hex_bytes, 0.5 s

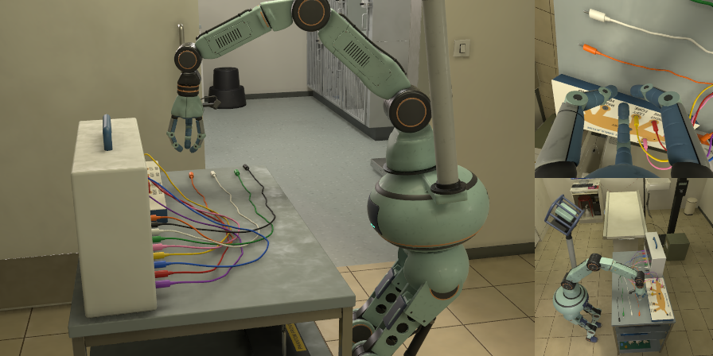R -235 497 1877, -8 100 4, 1 4 -100, 23, tips 0 -19 147, 17 10 147, -17 10 146. Base. Camera 621, 0 30 95, 100 1 0

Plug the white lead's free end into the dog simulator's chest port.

A5D6C6907C5E8006B4D68800800800800800800800800800800800800
